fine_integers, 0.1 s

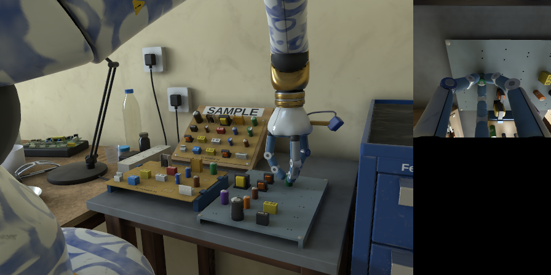R 620 -81 28, 0 -1 -100, -87 49 -1, 11, tips 0 -14 147, 11 7 147, -12 7 146. Base. Camera -13 -245 277, 84 49 -24, 49 -87 -5
61984,-8062,2776,15845,-27036,164,1093,0,-1407,14658,1082,656,14674,-1201,653,14633,0,0,0

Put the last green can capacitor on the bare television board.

61993,-8059,2789,15848,-27037,166,0,0,-537,14241,-29,8,13988,-116,64,14052,6,-2,2
